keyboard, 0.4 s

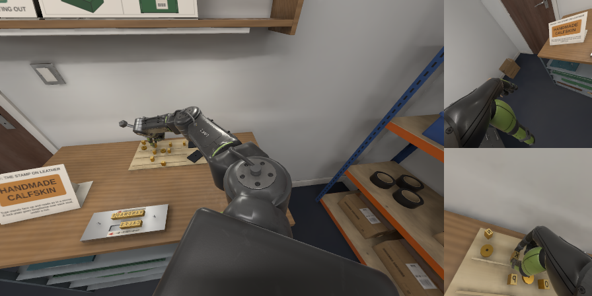R -384 551 640, -21 98 2, 12 1 99, 5, tips 15 33 124, 15 62 125, 6 44 72, -10 40 64, -21 39 58. L -428 211 -302, 0 100 0, 94 0 -34, 96, tips 15 12 123, 21 -106 124, 4 -106 125, -13 -107 122, -28 -104 102. Base. Head -70 42. Camera 595, 0 67 74, 100 0 0

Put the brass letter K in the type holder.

R> d2 r32 s49 i2 q1 x5 thumb 0 2 -1 index 0 -2 0 middle 0 0 -3 ring 0 0 -3 little 0 0 -3
